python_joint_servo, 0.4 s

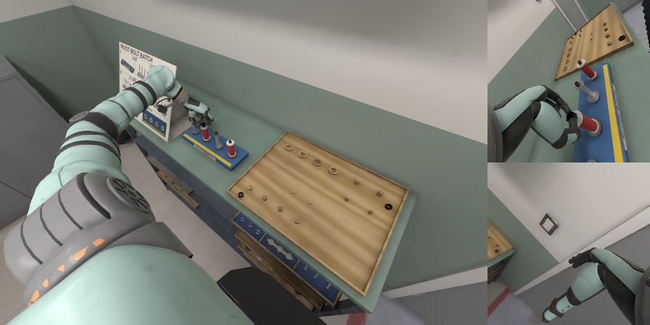R joints 103 99 -51 105 140 -117 75, 407 -350 507, 0 0 -100, 100 0 0, 81, tips 13 -10 103, 18 89 104, 3 90 105. L joints 21 75 -13 59 140 -89 -53, 432 567 94, 1 0 -100, -62 79 -1, 6, tips 15 -25 90, 15 -51 92, 6 -37 53. Torso joints 279. Base. Head 40 47. Camera 100 52 581, 45 44 -78, 64 -76 -6
right.servo_j([1.803, 1.726, -0.884, 1.838, 2.439, -2.048, 1.306])
right.gripper.move(0.081)
right.move_thumb(0.013, -0.010, 0.103)
right.move_index(0.018, 0.089, 0.104)
right.move_middle(0.003, 0.090, 0.105)
left.servo_j([0.360, 1.309, -0.224, 1.029, 2.445, -1.559, -0.929])
left.gripper.move(0.006)
left.move_thumb(0.015, -0.025, 0.090)
left.move_index(0.015, -0.051, 0.092)
left.move_middle(0.006, -0.037, 0.053)
torso.move(0.279)
base.move(0.000, 0.000, 0.000)
head.move(0.701, 0.819)

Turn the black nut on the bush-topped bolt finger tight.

left.servo_j([0.369, 1.308, -0.232, 1.023, 2.441, -1.570, -0.926])
left.gripper.move(0.000)
left.move_thumb(0.015, -0.029, 0.089)
left.move_index(0.016, -0.047, 0.090)
left.move_middle(0.006, -0.038, 0.053)
